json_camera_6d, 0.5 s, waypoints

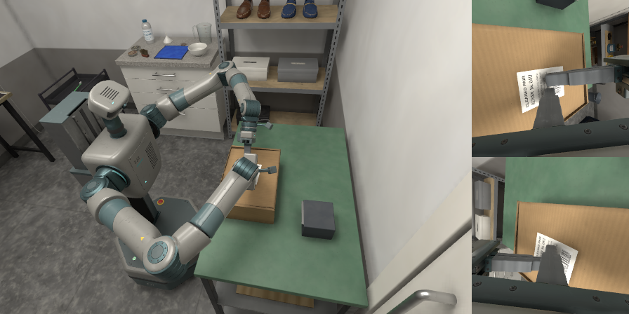R 73 64 1072, 17 8 98, -9 99 -6, 0. L 43 59 1086, -7 99 10, -19 9 -98, 0. Base. Camera 929, -7 -70 -71
{"right": {"position": [0.073, 0.064, 1.072], "rotation": [0.981, 0.082, -0.177, -0.095, 0.993, -0.064], "gripper": 0.000}, "left": {"position": [0.043, 0.059, 1.086], "rotation": [0.980, 0.085, -0.181, -0.188, 0.085, -0.978], "gripper": 0.000}, "base": [0.000, 0.000, 0.000]}

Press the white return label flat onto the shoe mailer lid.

{"right": {"position": [0.069, 0.086, 1.061], "rotation": [0.980, 0.082, -0.179, -0.094, 0.994, -0.063], "gripper": 0.000}, "left": {"position": [0.048, 0.043, 1.105], "rotation": [0.980, 0.087, -0.179, -0.187, 0.093, -0.978], "gripper": 0.000}, "base": [0.000, 0.000, 0.000]}
